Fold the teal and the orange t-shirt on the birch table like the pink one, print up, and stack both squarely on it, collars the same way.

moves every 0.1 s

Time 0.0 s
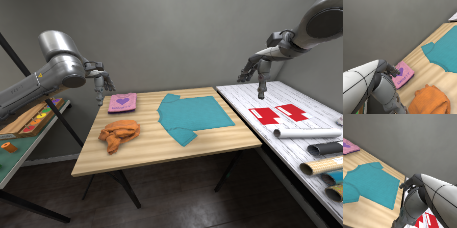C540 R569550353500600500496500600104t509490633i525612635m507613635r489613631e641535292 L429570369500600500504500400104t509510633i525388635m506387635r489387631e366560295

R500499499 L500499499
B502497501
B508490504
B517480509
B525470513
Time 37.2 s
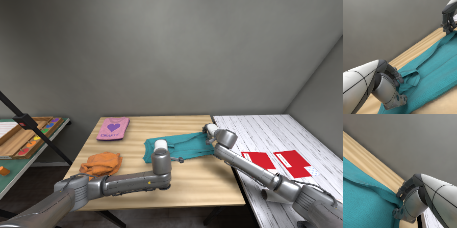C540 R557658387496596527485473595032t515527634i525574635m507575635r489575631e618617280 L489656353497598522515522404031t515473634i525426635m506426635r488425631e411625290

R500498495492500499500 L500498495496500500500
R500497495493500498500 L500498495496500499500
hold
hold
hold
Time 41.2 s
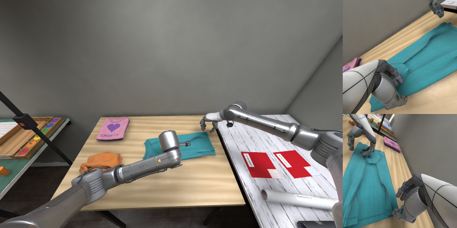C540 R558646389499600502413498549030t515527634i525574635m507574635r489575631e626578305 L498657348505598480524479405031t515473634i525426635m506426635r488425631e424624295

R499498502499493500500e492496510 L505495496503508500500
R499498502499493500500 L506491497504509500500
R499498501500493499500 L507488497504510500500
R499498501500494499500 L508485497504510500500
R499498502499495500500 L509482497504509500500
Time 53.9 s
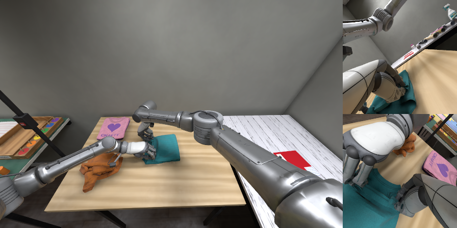C540 R467658379542591506410542487002t517543633i524561635m506561635r489556631e534579330 L472657345549587507414550487000t518455633i524439635m506439635r489444631e373603276

Rt501511496 Lt500491497
Rt501511496 Lt500491497
Rt501511496 Lt500491497
Rt501511496 L502499499t500491497
R502498498t501511496 Lt500491497
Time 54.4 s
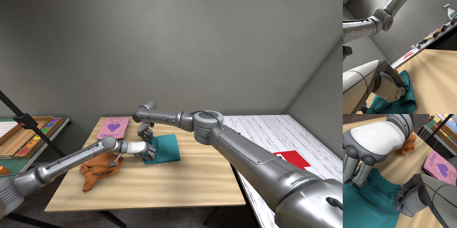C540 R467657379542591506410542487002t517543633i524561635m506561635r489556631e534579330 L472657345549587507414550487000t518455633i524439635m506439635r489444631e372603277

Rt501511496 Lt500491496
Rt501511496 Lt500491496
Rt501511496 Lt500491497
Rt501511496 Lt500491497
Rt501511496 Lt500491497
R501499498500500501500t501510497m500497499 L501499499500500501500t500492497i499507498
R501499498500500503500t500505499i500496499m500498500r500502500 L501499499500500503500t500497499i500504499m500502499r500498500
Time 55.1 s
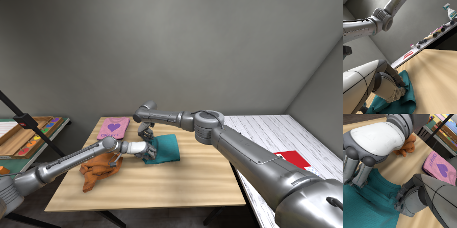C540 R467657379541591506410541487002t517543634i524561635m506561635r489557631e535579330 L473657345548587507414549487000t518455633i524439635m506439635r489444631e372602277

R501498498500500505500t499497500i501501500m500502500r500507500 L501498498500500505500t499505501i500499500m500498500r500493500
R502498498499500505500t499494500i500503500m500503500r500508500 L501498498500500505500t499508501i500497500m500497500r500492500
R501498498499500505500t499494500i500503500m500503500 L500498498499500505500t499508501i500496500m500496500r500494500
R500499498499500505500t499493500i500504500m500504500r500505500 L500498498499500505500t499507501i500496500m500495500r500495500
R500499498499500505500t499496500 L500498499500500506500t499503500m500497500e499489510
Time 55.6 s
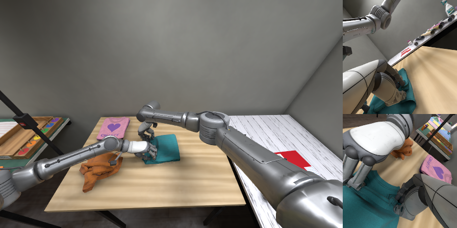C540 R466657378532595504407533486015t516535634i525565635m506566635r489566631e540580331 L472657345540592506409540487015t516465634i525434635m506434635r488434631e371598280

R500498498500500505500t499496500i500505500m500505500r500505500 L500498498500500506500t499504500i500496500m500496500r500495500
R500498498500500505500 L499498499499500505500r500497500
R499498497499500505500t499496500i500505500m500505500r500505500 L499498498499500505500t499505500i500495500m500495500r500495500
R499498498499500505500 L500498498499500506500t500503500i500497500m500497500r500498500
R499498498499500505500t499495500i500504500m500504500r500504500 L500498498500500506500t499505500i500495500m500495500r500495500
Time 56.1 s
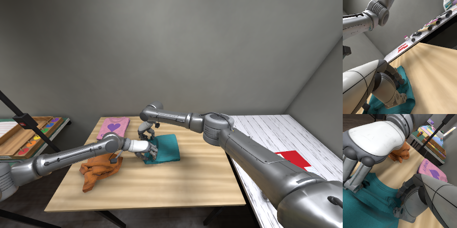C540 R465657378523597503404524486026t515530634i525572635m507572635r489573631e544582331 L471656344530595504406530486026t515470634i525429635m506428635r488428631e370593283

R499498498499500505500 L499498499500500505500
R499498498500500505500r500502500 L499498499499500504500
R498498498500500505500 L499499498499500505500
R498498498499500505500 L498498498500500505500
R498498497499500505500 L498497498500500504500
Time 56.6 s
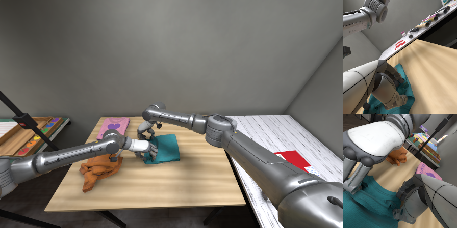C540 R463656377514599502402514485031t515527634i525574635m507574635r489575631e547584330 L469656344521598503403522486032t515473634i525426635m506425635r488425631e370591285

R497498498500500504500e500500499 L498498498499500504500
R497498498500500504500 L497498498499500505500
R497498498499500505500 L497498498500500505500
R498498498499500504500 L498498498500500504500
hold
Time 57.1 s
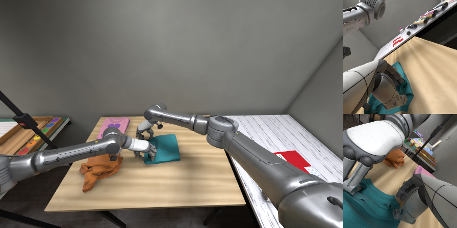C540 R460656377507600501401507485031t515527634i525574635m507574635r489575631e548585330 L467655344514599502402514486032t515473634i525426635m506425635r488425631e370589286

hold
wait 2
R501499498
R498499498 L499499499
R493499497500500501500 L496499498500500502500
R490498496500500502500 L494499497
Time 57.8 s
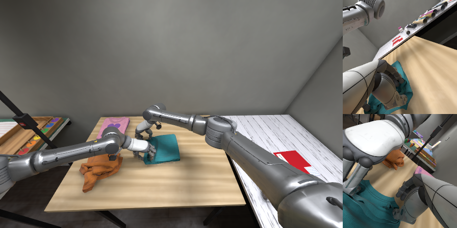C540 R458656376506600500401506485031t515527634i525574635m507574635r489575631e547586330 L465656343512599502402512486032t515473634i525426635m506425635r488425631e369588286

R491497496 L494498497500500502500
R493496497500500502500 L494497498499500503500
R496496498 L494496498
R499494499500502502500 L495496498500500502500
R502490500500506502500 L495496498500500503500
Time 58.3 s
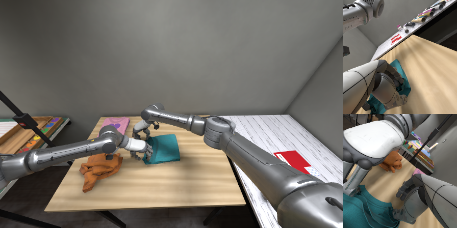C540 R455654376504600500401504486031t515527634i525574635m507574635r489575631e546586329 L462654343509600501401509485032t515473634i525426635m506425635r488425631e368585285

R504485500500508502500 L495496499
R505480500500508502500 L496495500500501502500
R506478501500508501500 L496493500500502502500
R507480501500508501500e515492503 L495492500500502502500
R509483500500509502500e518493503 L495491500
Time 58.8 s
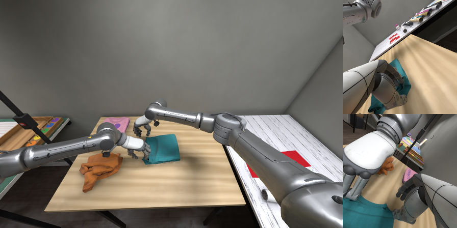C540 R457645377501600500400501502031t515527634i525574635m507574635r489575631e555583332 L458652343505600501401505488032t515473634i525426635m506425635r488425631e366582286

R512485499500511501500e519497502 L497490500500501501500
R516487499500513500500e521500500 L497489501499502502500
R520488499500513500500e523500499 L497489501499502502500
R524488499500513500500 L497489502500501502500
R528488498500513500500 L497490501500501502500
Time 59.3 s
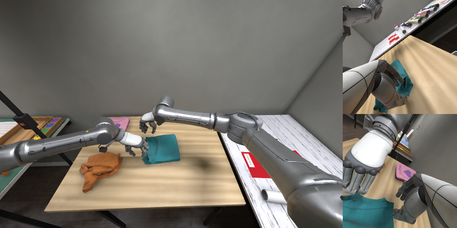C540 R468637377500600500404500528031t515527634i525574635m507574635r489575631e569582332 L456646344502600500400502490032t515473634i525426635m506425635r488425631e365578287

R531489498500513500500 L497490501500502502500
R533490498500513500500 L497490502
R534491498500512500500 L497492502500501501500
R534492498500512500500 L497493501500502501500
R534493498499513500500 L497493501
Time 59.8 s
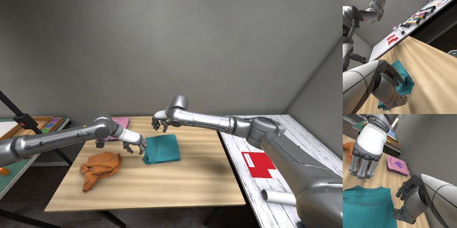C540 R485632377500600500414500550031t515527634i525574635m507574635r489575631e586584328 L453642345500600500400500494032t515473634i525426635m506425635r488425631e365574288

R534494498499513500500 L497493502500501500500
R533495498500513500500 L497493502500502500500
R530496498500513499500 L497494502
R528498497500513499500 L497494502500502500500
R526499496500515500500 L497494502
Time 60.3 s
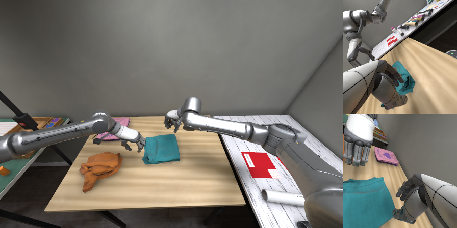C540 R502631376500600500429500571031t515527634i525574635m507574635r489575631e599587321 L451639347500600500400500497032t515473634i525426635m506425635r488425631e364572288

R525500496500516500500 L497494502500501500500
R525500494500516499500e513504491 L497494502500502501500
R524499494500516499500 L497494502e502494505
R524500493500516500500 L497494502500501500500
R524500492500516500500 L497495503500502500500
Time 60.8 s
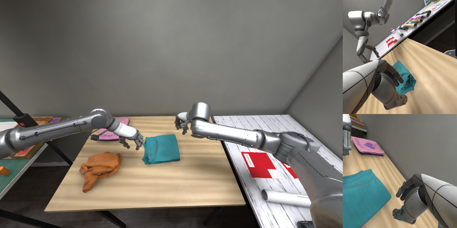C540 R514631374500600500452500588031t515527634i525574635m507574635r489575631e607590315 L449636348500600500400500499032t515473634i525426635m506425635r488425631e364569289

R523500491500516500500 L497495503
R523501491500516499500 L498495503500501500500
R523502491500516499500 L497495502500502500500
R522502490500515500500 L497496502
R521502489499516500500 L498496503500501500500
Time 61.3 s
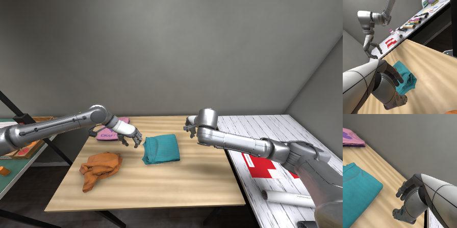C540 R528632369499600500484500599031t515527634i525574635m507574635r489575631e613595308 L447634350500600500400500503032t515473634i525426635m506425635r488425631e364568290

R521502489499516499500 L498496503500502500500
R521503489500516499500 L497496503
R517503492500512499500 L498497503500501500500
R508501495500506499500e502500499
hold
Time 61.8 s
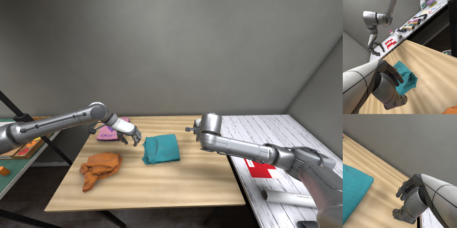C540 R536633365500600500505500600031t515527634i525574635m507574635r489575631e615598304 L446633352500600500400500505032t515473634i525426635m506425635r488425631e365568291

hold
hold
hold
R500500500
hold
hold
